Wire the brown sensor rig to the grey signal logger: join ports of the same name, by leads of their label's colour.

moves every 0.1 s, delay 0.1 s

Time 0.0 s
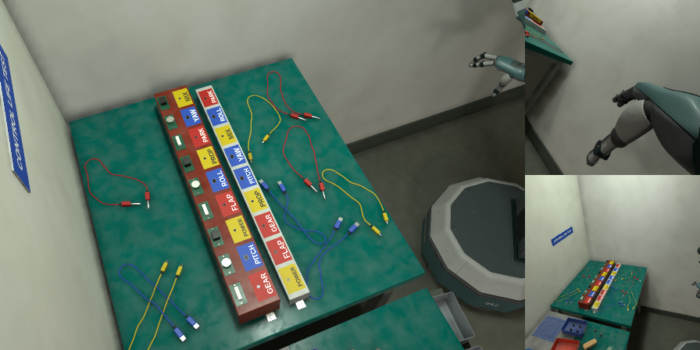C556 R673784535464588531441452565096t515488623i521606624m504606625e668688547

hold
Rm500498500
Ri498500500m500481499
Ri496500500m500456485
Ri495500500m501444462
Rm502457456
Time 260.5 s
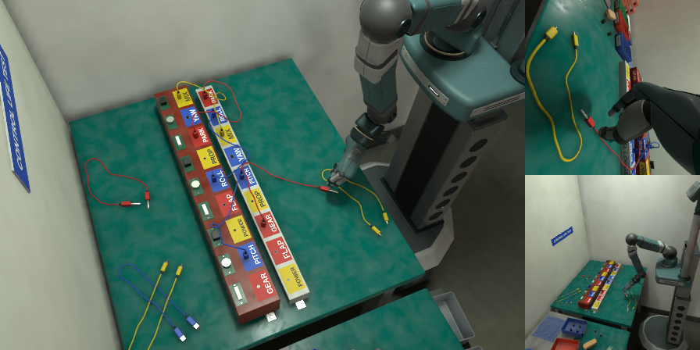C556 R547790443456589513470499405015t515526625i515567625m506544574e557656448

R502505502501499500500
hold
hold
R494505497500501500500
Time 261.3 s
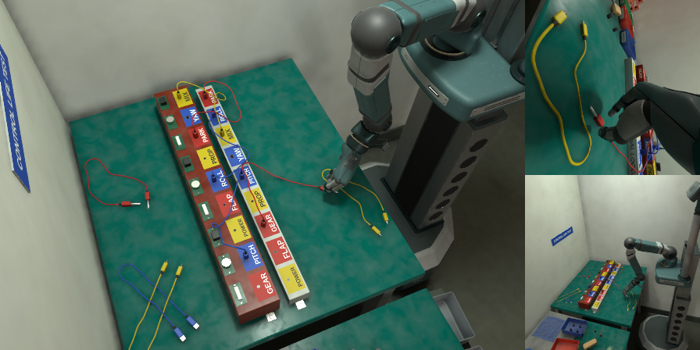C556 R544798442455588514470500405015t515526625i515567625m506544574e553664447

R498513499
R499507500
hold
R500501500
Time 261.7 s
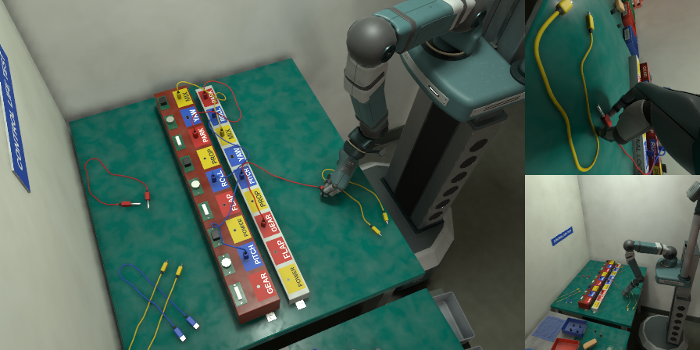C556 R543802442455588514469500405015t515526625i515567625m506544574e552670446

Rt500506500i500495500
hold
Rt500506500i500495500
Rt500507499i500495500
Rt501507499i501495500
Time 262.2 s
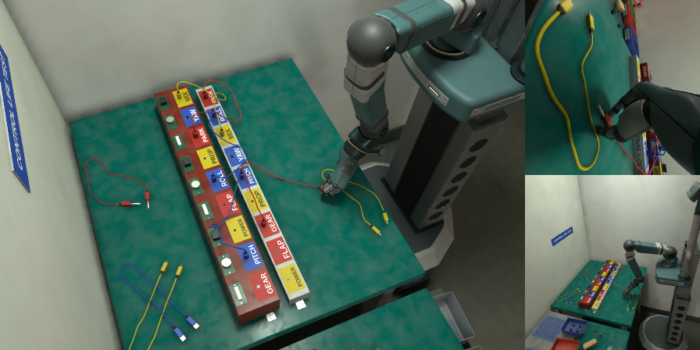C556 R543802442455588515469500405010t514529625i515564625m506544574e552670446

Rt501506500i501494500
Ri501494500
Rt500501500i500496499
Rt501504498i501493497m500500497
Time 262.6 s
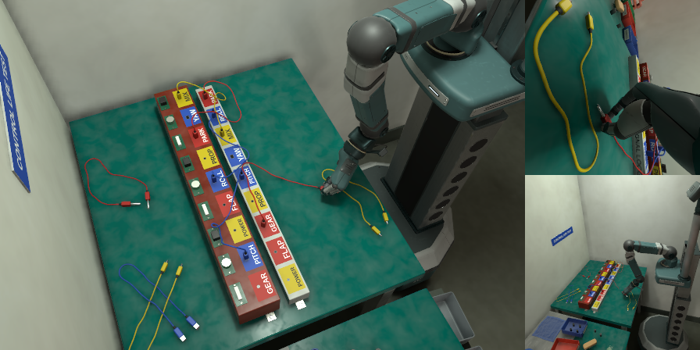C556 R543802442455588514469500405003t515535625i516560626m506544574e552670446

hold
R500501501500501499500t501508498i502491498m500500497
R499500501498506495500m500500497
R498500500496511490500m500500497
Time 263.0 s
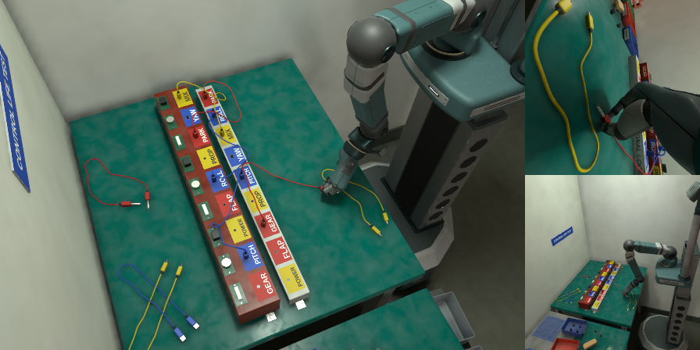C556 R543802442455588514469500405002t515535624i516559625m506544572e552670446

R497501500495513488500i501492498m500500497
R497502501495514488500
R498502501494515489500m500500498
R498502502494515490500
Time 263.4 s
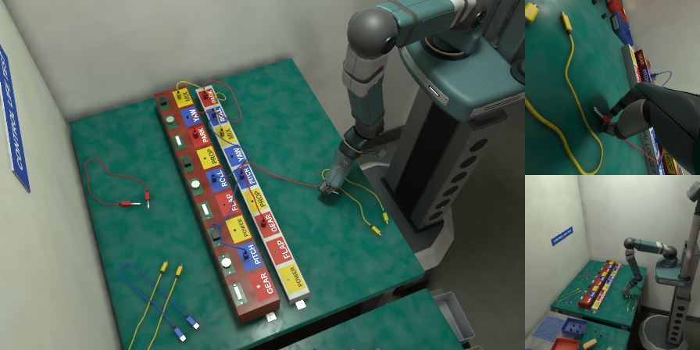C556 R543802442472595514452499412002t514534625i516558626m506544568e552665448

R497503502494515491500
R498503502494515491500
R498503503493516492500
R498503503493516492500
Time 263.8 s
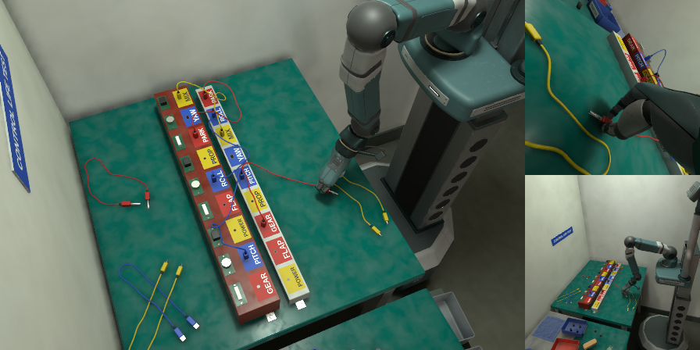C556 R542802442489599509433499425002t513534625i516557626m506544567e551663450

R498503503492516493500t505508498i500495498m500500499
R499503504492516493500
R499503504492516493500
R500503504491516494500
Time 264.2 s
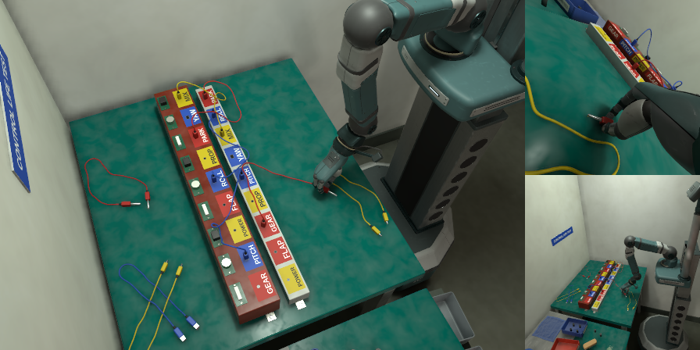C556 R542802442500600498418499443002t513535625i516559626m506544566e550663452

R500503504491515495500
R500503504490515495500
R501503504490515496500
R501504503489515496500
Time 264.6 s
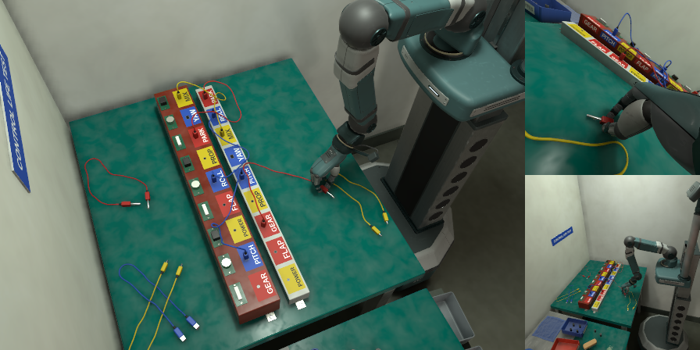C556 R542802442506598484407499464002t513535624i516559626m506544566e548665454

R502504503488515496500
R502504503488515497500
R502505503488514498500
R502505503487514498500
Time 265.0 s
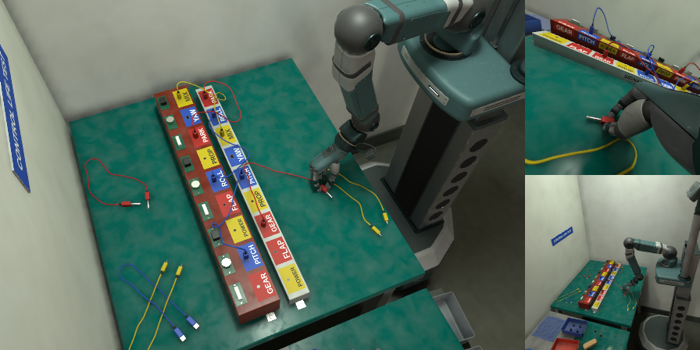C556 R542802443505594466401499485001t512537624i516560626m506544566e546670454

R503505503486513499500
R503506503486512500500t503505499i501490497
R502506503485512501500
R502506503484512501500
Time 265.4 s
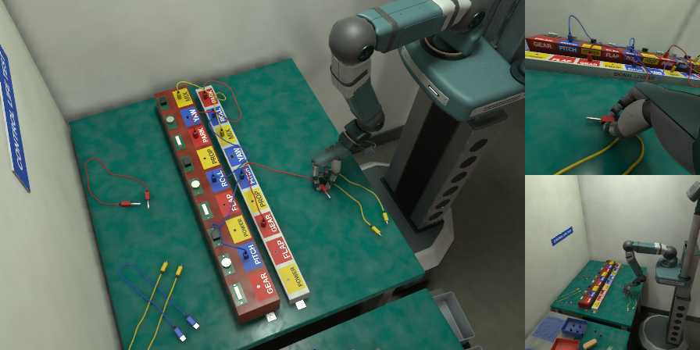C556 R542802443497585447400499504000t512538624i515562626m506544566e544678454

R502507502484510501500
R502507502484509502500
R502507502484508503500
R502508502483508504500
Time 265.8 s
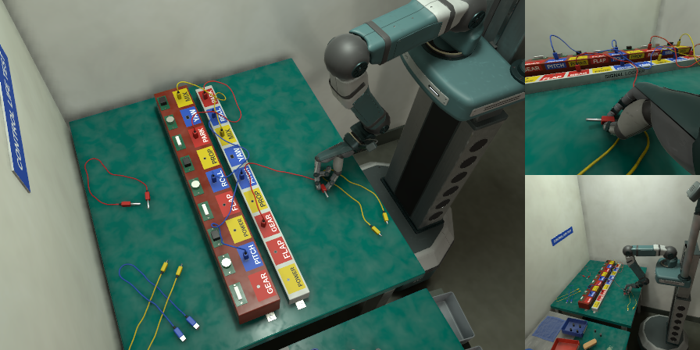C556 R542802443486570430402500520000t513539623i515562627m506544566e543690454

R502508502483507504500
R501507502484506504500
R501506501490504503500
R501504501496501501500
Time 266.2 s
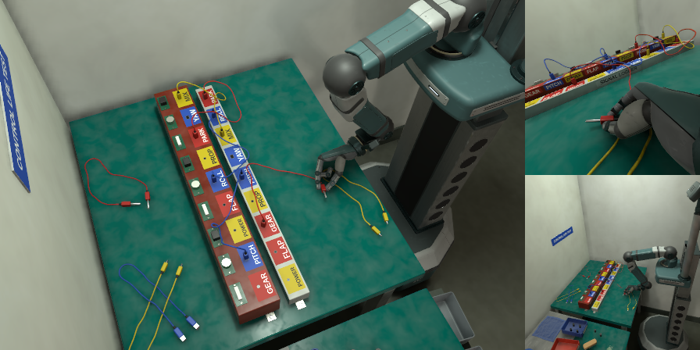C556 R542803444474550417404500529000t515538624i515562626m506544566e544704455

hold
hold
R500501500t499508497i502486496
R500499500t500509497i503484496m500501498
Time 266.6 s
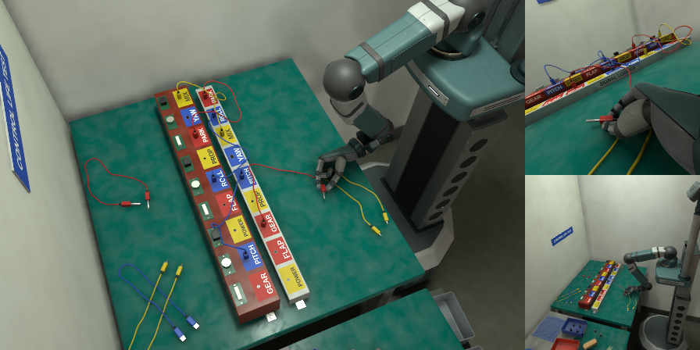C556 R542803444473546416405499530000t515538624i515561626m507544566e544707456

R501496500t500510497
R501492500m500501498
R500487500t502509497i501488496m500500498
R500485500t502507498i500492497m500500499
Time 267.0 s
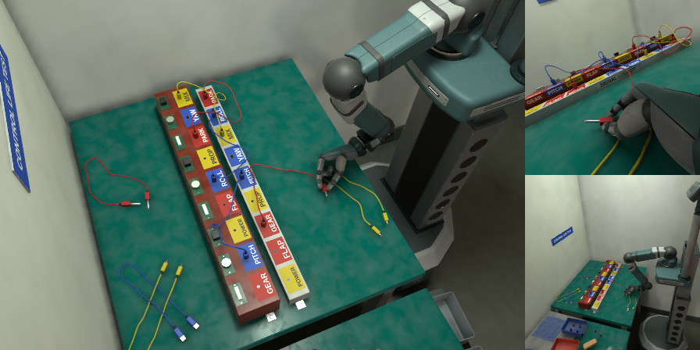C556 R543801444473547416405500530002t514536624i517559627m507545564e544705455

R500490500t502506499i500493498m500500501
Rt501508498m500499502
Rm500499503
hold
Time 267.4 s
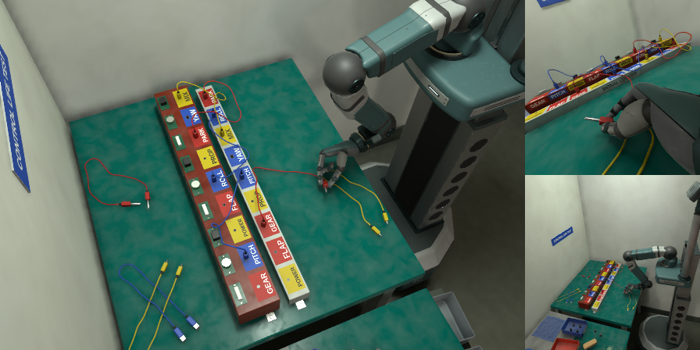C556 R543797444473547416405500530003t514535625i516559626m507545564e543701455

R500499498501499500500t501509497
R499495489504495503500
R498491479508491507500t501509497i501492497m500500499
R497489474511489508500
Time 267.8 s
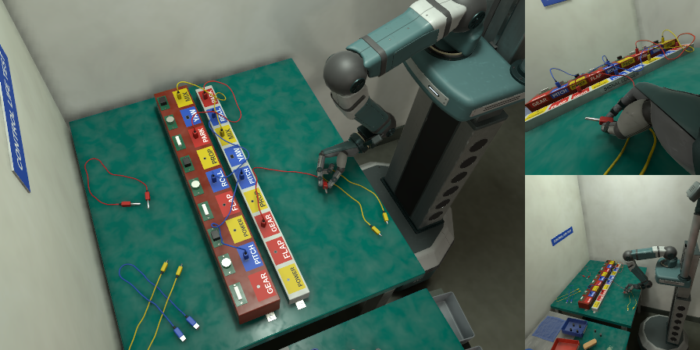C556 R543796442475549416404498527001t514536625i516559627m507544566e544699454

R498489473511488508500
R498489473511488509500
R498489472511489509500
R497488472510489510500
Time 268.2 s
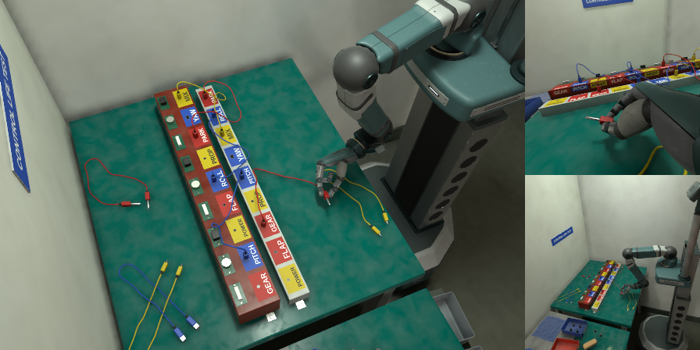C556 R542792432481558421402484511001t515536624i516559626m507544565e548689447

R497488472510489510500
R497489472510489510500
R497489472510489510500
R496488472510490511500
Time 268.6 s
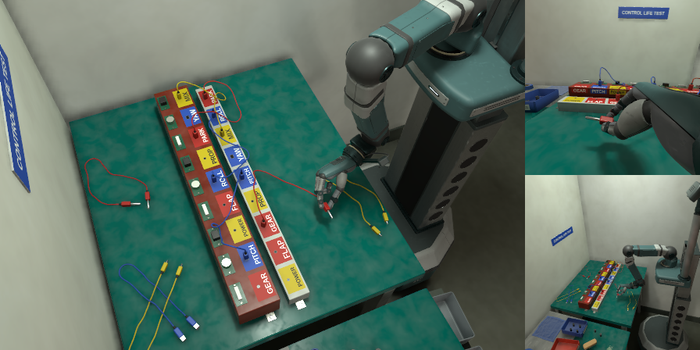C556 R540788420485568428405469491001t515536624i516559626m507544565e553679442

R495488472510490511500
R494488472510490511500
R494488472510491512500
R493488473510491512500
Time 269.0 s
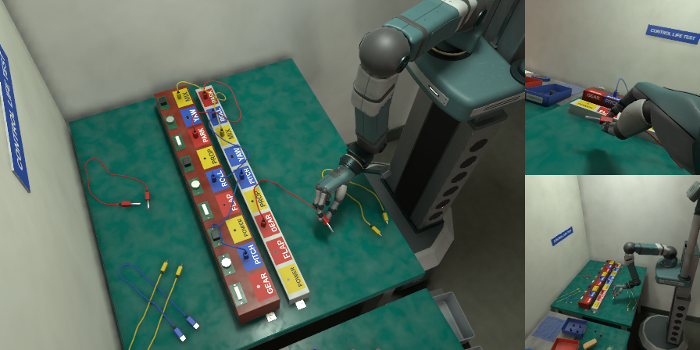C556 R538782406482576438416455469001t515536624i516559626m507544565e559670439

R491488473510491512500
R490489473509492512500
R489489474509492513500
R487489475510492513500
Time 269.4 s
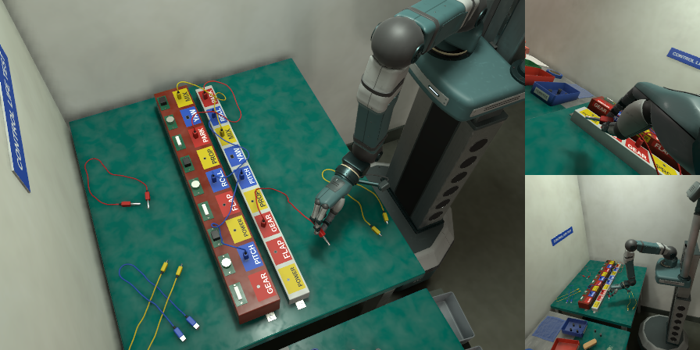C556 R534778396476581446429447453001t515536624i516559626m507544565e563663438

R485488475510493513500
R484489476510493513500
R482489477510493514500
R480489478510494514500
